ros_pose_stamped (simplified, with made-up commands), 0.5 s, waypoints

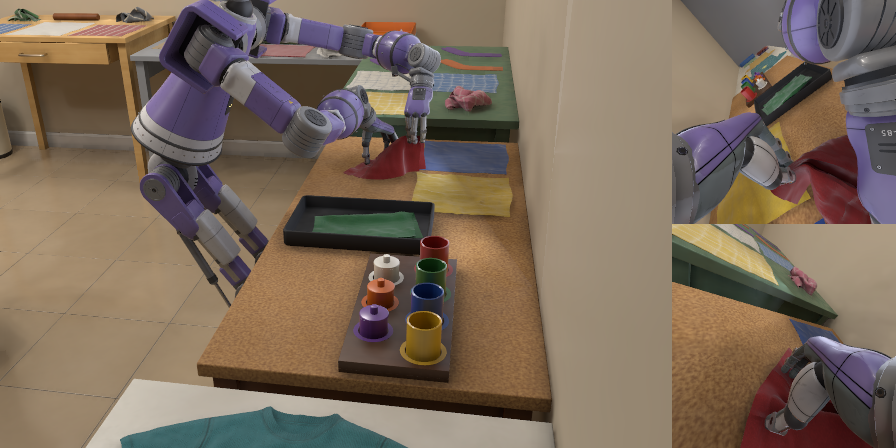R 439 96 824, 1 1 -100, 64 77 2, 65, tips 15 7 124, 21 86 125, 4 86 125, -13 87 122. L 544 11 911, 0 0 -100, 5 100 0, 0, tips 15 -33 126, 22 -47 124, 8 -48 126, -12 -47 122. Base. Camera 660 -1805 1541, -16 88 -44, 99 17 -2
right_pose: {position: {x: 0.4393, y: 0.0958, z: 0.8236}, orientation: {x: 0.343, y: 0.939, z: 0.008, w: 0.001}}
right_gripper: {position: 0.0645}
right_thumb: {thumb_x: 0.0150, thumb_y: 0.0068, thumb_z: 0.1242}
right_index: {index_x: 0.0210, index_y: 0.0863, index_z: 0.1254}
right_middle: {middle_x: 0.0036, middle_y: 0.0863, middle_z: 0.1253}
right_ring: {ring_x: -0.0126, ring_y: 0.0872, ring_z: 0.1218}
left_pose: {position: {x: 0.5440, y: 0.0112, z: 0.9113}, orientation: {x: -0.023, y: -1.000, z: 0.002, w: 0.001}}
left_gripper: {position: 0.0000}
left_thumb: {thumb_x: 0.0155, thumb_y: -0.0329, thumb_z: 0.1255}
left_index: {index_x: 0.0218, index_y: -0.0467, index_z: 0.1245}
left_middle: {middle_x: 0.0076, middle_y: -0.0476, middle_z: 0.1257}
left_ring: {ring_x: -0.0123, ring_y: -0.0471, ring_z: 0.1219}
base: {forward: 0.0000, left: 0.0000, turn_left: 0.000}

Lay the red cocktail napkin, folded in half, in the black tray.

right_pose: {position: {x: 0.4405, y: 0.0949, z: 0.8100}, orientation: {x: 0.343, y: 0.939, z: 0.008, w: 0.001}}
right_gripper: {position: 0.0644}
right_thumb: {thumb_x: 0.0150, thumb_y: 0.0069, thumb_z: 0.1243}
right_index: {index_x: 0.0209, index_y: 0.0865, index_z: 0.1254}
right_middle: {middle_x: 0.0037, middle_y: 0.0865, middle_z: 0.1253}
right_ring: {ring_x: -0.0126, ring_y: 0.0869, ring_z: 0.1218}
left_pose: {position: {x: 0.5440, y: 0.0113, z: 0.9113}, orientation: {x: -0.023, y: -1.000, z: 0.002, w: 0.001}}
left_thumb: {thumb_x: 0.0189, thumb_y: -0.0688, thumb_z: 0.1090}
left_index: {index_x: 0.0182, index_y: -0.0295, index_z: 0.1161}
left_middle: {middle_x: 0.0047, middle_y: -0.0371, middle_z: 0.1203}
left_ring: {ring_x: -0.0123, ring_y: -0.0477, ring_z: 0.1219}
